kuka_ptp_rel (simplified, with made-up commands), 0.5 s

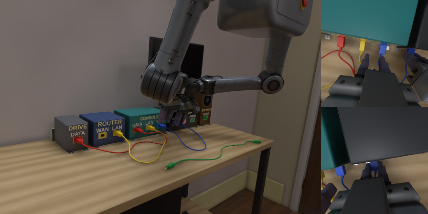R joints 6 21 -45 99 -12 -74 59, 413 -93 54, 34 -1 -94, 0 -100 1, 22. L joints 7 18 -53 104 0 -81 55, 386 36 88, 35 0 -94, -1 -100 0, 31. Torso joints 656. Base. Camera -369 741 347, 73 -66 -19, -66 -75 6

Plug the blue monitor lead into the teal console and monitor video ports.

R: PTP_REL {A1 -1.73, A2 0.18, A3 0.20, A4 1.32, A5 -0.05, A6 -1.45, A7 0.12}
R: GRIP(0.0)
L: PTP_REL {A1 -0.18, A2 0.23, A3 -0.41, A4 0.25, A5 0.19, A6 -0.04, A7 0.24}
